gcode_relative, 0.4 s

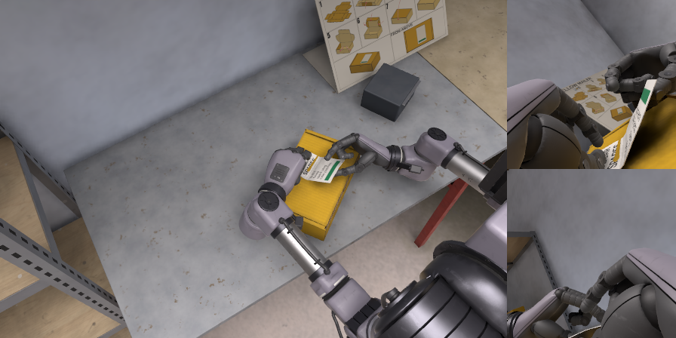R 418 -39 119, 23 96 -14, 84 -13 53, 16, tips 15 24 125, 22 65 126, 5 43 74, -11 40 66, -27 37 59. L 481 -2 88, 28 -64 -71, -28 65 -70, 0, tips 17 -42 121, 22 -61 125, 5 -44 74, -11 -40 66, -27 -38 60. Base. Camera 79 390 1028, 43 -26 -86, -63 -77 -8

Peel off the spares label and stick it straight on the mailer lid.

T1 G91 G1 X-12.7 Y-4.8 Z-0.4 A0.0 B0.0 C0.0 S13.6
T1 M100 (thumb) -1.1 4.7 -1.6
T2 G91 G1 X0.0 Y0.0 Z0.0 A0.0 B0.0 C0.0 S39.4
